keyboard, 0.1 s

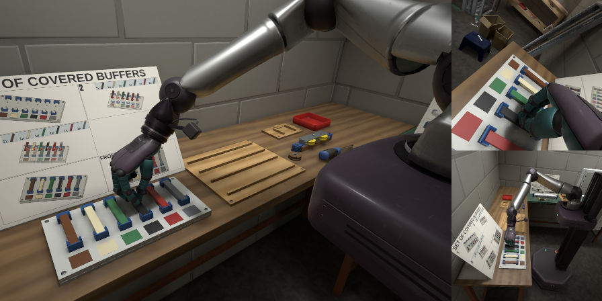R -171 365 479, -1 100 0, -78 0 -63, 0, tips 15 44 124, 23 51 125, 7 50 125, -10 42 57, -22 42 52. Base. Camera 398, 3 45 89, 100 -6 0

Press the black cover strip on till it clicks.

> d1 r12 w1 thumb -1 -14 3 index 2 10 2 middle 1 11 2 ring 1 -1 3 little 0 -1 2
